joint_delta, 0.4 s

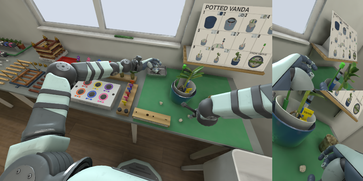R joints 131 15 24 127 46 28 47, 477 -220 890, 13 14 -98, 79 -62 2, 25, tips 13 13 91, 14 65 92, 5 37 62, -8 34 55. L joints 100 31 54 77 -20 -15 3, 637 7 1041, -12 -96 -26, -99 12 0, 21, tips 14 -16 90, 14 -62 92, 5 -37 63, -8 -34 56. Torso joints 718. Base. Head 15 51. Camera 128 19 1445, 60 16 -78, 25 -97 0

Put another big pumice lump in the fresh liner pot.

R383362527431548468520501t500499500i500500500m500500499r500500499 L500499500500501501500500t500501500i501500500m500500500r500500500 B500500500
